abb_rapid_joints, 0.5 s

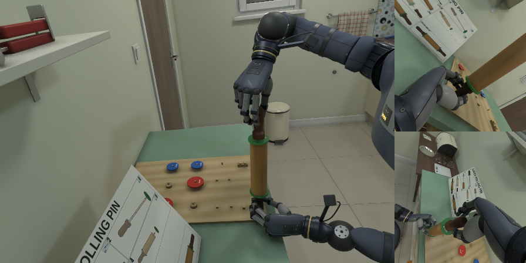R joints 111 32 -87 113 97 -62 24, 436 14 339, 1 -1 -100, 49 87 0, 32, tips 15 23 124, 24 70 126, 6 70 125, -10 40 66, -22 40 59. L joints -25 2 -21 113 -68 -2 148, 435 18 61, 56 -82 -6, -83 -56 -2, 18, tips 16 -28 124, 25 -61 125, 6 -62 126, -10 -43 56, -22 -42 50. Torso joints 728. Base. Camera 447 639 629, 21 -87 -45, -98 -17 -11
T_ROB_R: MoveAbsJ [111.4,32.4,-87.0,113.3,97.2,-62.2,24.4], vmax, fine, tool0;
T_ROB_R: g_MoveTo 31.6;
T_ROB_R: Set_thumb [14.9,23.5,124.2];
T_ROB_R: Set_index [24.2,70.0,125.7];
T_ROB_R: Set_middle [6.0,70.0,125.3];
T_ROB_R: Set_ring [-9.6,40.0,66.1];
T_ROB_R: Set_little [-21.8,39.5,58.9];
T_ROB_L: MoveAbsJ [-24.6,1.9,-20.9,112.7,-68.3,-1.6,148.5], vmax, fine, tool0;
T_ROB_L: g_MoveTo 18.4;
T_ROB_L: Set_thumb [16.0,-28.0,124.2];
T_ROB_L: Set_index [24.8,-61.1,125.2];
T_ROB_L: Set_middle [5.9,-61.6,125.6];
T_ROB_L: Set_ring [-10.4,-43.1,55.6];
T_ROB_L: Set_little [-22.2,-41.9,50.4];
Set_torso [727.7];
Set_base [0.0,0.0,0.0];

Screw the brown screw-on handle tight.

T_ROB_R: MoveAbsJ [94.0,22.9,-69.7,91.6,120.2,-84.7,-41.9], vmax, fine, tool0;
T_ROB_R: g_MoveTo 22.6;
T_ROB_R: Set_thumb [14.9,28.5,124.2];
T_ROB_R: Set_index [24.2,64.0,125.7];
T_ROB_R: Set_middle [6.0,65.1,125.3];
T_ROB_R: Set_ring [-9.6,40.0,66.2];
T_ROB_R: Set_little [-21.7,39.6,59.0];
T_ROB_L: MoveAbsJ [-24.6,1.8,-20.8,112.5,-68.4,-1.5,148.4], vmax, fine, tool0;
T_ROB_L: g_MoveTo 3.4;
T_ROB_L: Set_thumb [14.7,-44.4,119.7];
T_ROB_L: Set_index [23.0,-53.2,122.7];
T_ROB_L: Set_middle [5.6,-52.3,121.4];
T_ROB_L: Set_ring [-10.6,-43.4,55.5];
T_ROB_L: Set_little [-21.8,-41.9,50.3];
